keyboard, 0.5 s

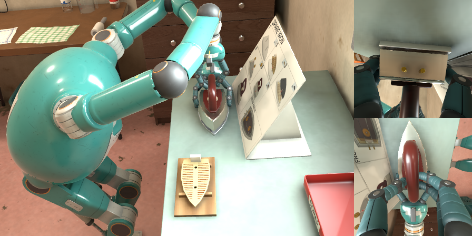R 47 709 1150, -1 100 0, -100 -1 5, 19, tips 0 -19 145, 12 17 147, -12 17 147. L 50 810 1184, -7 63 -77, 100 4 -5, 95, tips 0 57 146, 12 -57 147, -12 -55 146. Base. Camera 830, -6 59 81, 100 9 0

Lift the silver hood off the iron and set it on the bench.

R> r8 x15 L> f5 x16 thumb 0 -6 -2 index 0 5 -1 middle 0 5 -1
